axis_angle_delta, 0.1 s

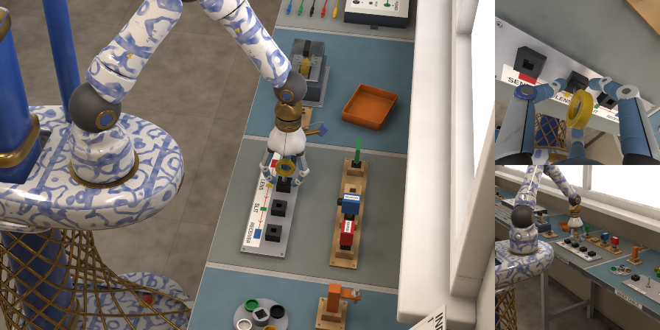R 464 109 49, 0 -7 -100, 0 -100 7, 40, tips 0 -27 147, 24 14 146, -24 14 147. Base. Camera 627 -1306 1404, -13 72 -68, 98 18 0

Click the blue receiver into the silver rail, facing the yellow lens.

position: 0.0 0.0 1.0; gripper: 5.1; thumb: 0.0 -0.6 0.0; index: 0.5 0.2 0.0; middle: -0.5 0.3 0.0
base: 0.0 0.0 0.0
